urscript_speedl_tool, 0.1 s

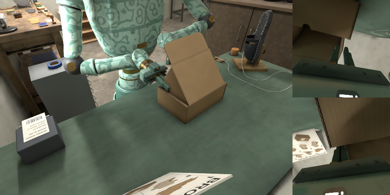R 69 391 547, 57 20 -79, 81 0 58, 2. L 204 376 713, 58 21 -79, 80 2 60, 16. Base. Camera 502, -3 63 78, 100 5 0

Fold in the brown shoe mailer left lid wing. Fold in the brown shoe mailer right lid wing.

speedl(in_tool([0.000, 0.000, 0.000, 0.00, 0.00, 0.00]), a=5) # right
rq_move(255) # right
speedl(in_tool([-0.027, 0.217, 0.008, 0.28, 0.29, 0.37]), a=5) # left
rq_move(211) # left
set_base([0.000, 0.000, 0.00])
